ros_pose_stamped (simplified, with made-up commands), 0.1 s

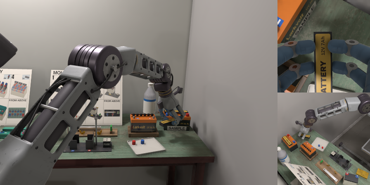R 834 607 83, 37 21 -91, 49 -87 0, 16, tips 18 -18 130, 18 13 129, -18 18 131, -18 -20 131. Camera 565 -303 454, 11 96 -25, 99 -10 4
pose: {position: {x: 0.8344, y: 0.6070, z: 0.0834}, orientation: {x: -0.944, y: -0.249, z: -0.209, w: 0.057}}
gripper: {position: 0.0159}
thumb: {thumb_x: 0.0184, thumb_y: -0.0184, thumb_z: 0.1295}
index: {index_x: 0.0184, index_y: 0.0135, index_z: 0.1291}
middle: {middle_x: -0.0184, middle_y: 0.0183, middle_z: 0.1306}
ring: {ring_x: -0.0184, ring_y: -0.0205, ring_z: 0.1305}

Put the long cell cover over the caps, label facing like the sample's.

pose: {position: {x: 0.8121, y: 0.6182, z: 0.1194}, orientation: {x: -0.962, y: -0.171, z: -0.211, w: 0.036}}
gripper: {position: 0.0115}
thumb: {thumb_x: 0.0184, thumb_y: -0.0171, thumb_z: 0.1284}
index: {index_x: 0.0184, index_y: 0.0104, index_z: 0.1275}
middle: {middle_x: -0.0184, middle_y: 0.0112, middle_z: 0.1270}
ring: {ring_x: -0.0184, ring_y: -0.0136, ring_z: 0.1276}
